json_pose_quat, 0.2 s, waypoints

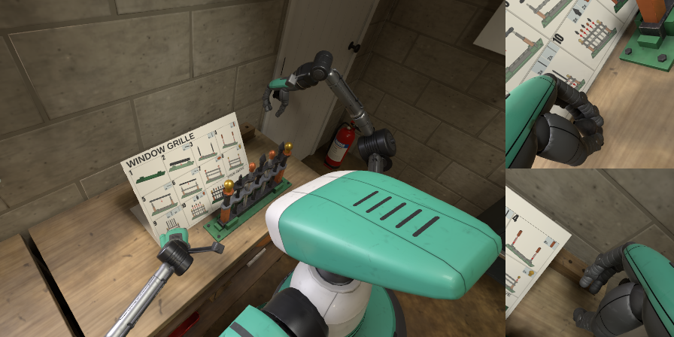R 523 -318 326, 0 2 -100, 100 1 0, 25, tips 15 27 125, 23 67 125, 6 67 125, -10 40 66, -22 39 60. L 434 118 32, 1 -2 -100, -86 51 -1, 6, tips 15 -35 124, 24 -54 125, 7 -57 125, -9 -41 58, -20 -38 57. Base. Camera 98 321 815, 41 -57 -71, -71 -69 15
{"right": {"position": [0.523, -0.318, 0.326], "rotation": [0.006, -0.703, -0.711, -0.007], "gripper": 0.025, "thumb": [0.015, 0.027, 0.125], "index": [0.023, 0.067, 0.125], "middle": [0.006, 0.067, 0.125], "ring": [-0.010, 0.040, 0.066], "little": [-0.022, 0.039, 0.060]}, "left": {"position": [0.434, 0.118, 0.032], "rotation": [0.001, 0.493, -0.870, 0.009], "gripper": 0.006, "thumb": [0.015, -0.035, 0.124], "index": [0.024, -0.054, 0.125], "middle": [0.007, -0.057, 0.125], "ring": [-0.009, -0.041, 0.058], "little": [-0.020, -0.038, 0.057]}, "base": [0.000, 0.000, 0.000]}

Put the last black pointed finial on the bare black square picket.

{"right": {"position": [0.523, -0.319, 0.326], "thumb": [0.015, 0.026, 0.124], "ring": [-0.009, 0.040, 0.065], "little": [-0.021, 0.039, 0.059]}, "left": {"position": [0.452, 0.112, 0.072], "rotation": [-0.002, 0.490, -0.872, 0.006], "gripper": 0.000, "thumb": [0.018, -0.055, 0.117], "index": [0.022, -0.043, 0.121], "middle": [0.005, -0.046, 0.120], "ring": [-0.009, -0.041, 0.057]}}
